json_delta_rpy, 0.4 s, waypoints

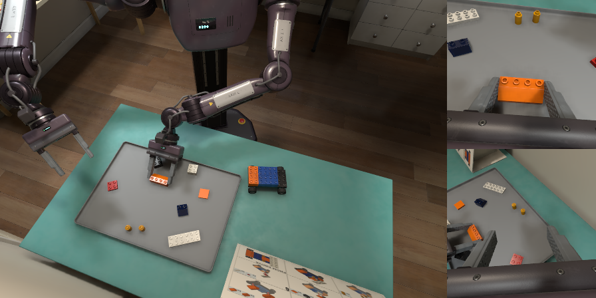R 493 -461 203, 67 38 -64, 49 -87 0, 72. L 493 -272 24, 70 -38 -60, -48 -88 0, 63. Base. Camera 883 -130 807, -50 10 -86, 20 98 0

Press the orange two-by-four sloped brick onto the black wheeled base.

{"right": {"position": {"x": 0.1, "y": 0.0, "z": 0.0}}, "left": {"position": {"x": -0.4, "y": 1.1, "z": 23.7}, "rotation": {"roll": 0.0, "pitch": 0.0, "yaw": -0.1}, "grip": 0.47}, "base": {"forward": 0.1, "left": 0.0, "turn_left": 0.0}}
